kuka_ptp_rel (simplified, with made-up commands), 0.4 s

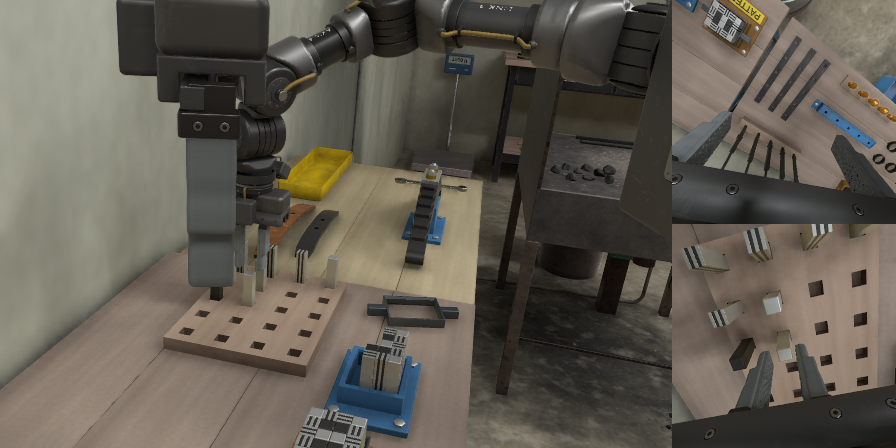R joints 95 45 -123 77 -62 10 56, 564 -444 98, 0 1 -100, -93 38 1, 26. L joints 127 5 -129 67 -74 47 146, 613 156 406, 0 0 -100, 0 100 0, 110. Torso joints 812. Base. Camera 608 494 537, -17 -91 -36, -98 16 8

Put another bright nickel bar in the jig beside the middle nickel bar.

R: PTP_REL {A1 -1.14, A2 -0.29, A3 0.00, A4 -0.93, A5 0.83, A6 -0.16, A7 -0.38}
